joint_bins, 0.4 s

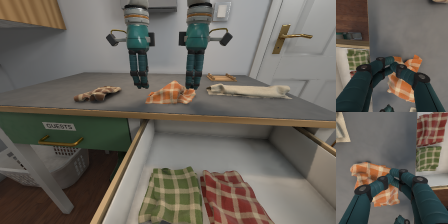R joints 111 39 -80 79 -86 84 68, 556 -33 244, 0 1 -100, -100 7 0, 0, tips 0 -4 145, 12 4 146, -12 3 146. L joints 114 52 -88 88 -81 79 61, 552 117 243, 0 0 -100, 100 2 1, 0, tips 0 4 144, 12 -3 146, -12 -3 146. Torso joints 406. Base. Head 5 28. Camera 190 8 339, 88 8 -47, 9 -100 0

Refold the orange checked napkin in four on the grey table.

127 126 127 125 127 127 128 29 128 116 129 128 140 129 128 139 129 127 127 128 128 127 127 131 33 128 142 129 128 115 129 128 116 129 128 128 128 128 128 128
